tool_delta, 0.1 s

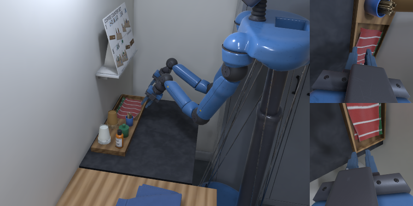R 21 968 1945, -55 83 9, -82 -55 14, 22. L -19 974 1723, -54 83 15, -82 -55 14, 22. Base. Camera 1101, 2 49 87, 100 -4 0

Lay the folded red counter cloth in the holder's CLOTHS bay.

R494470461508501500540 L504471461508504500540 B500500500
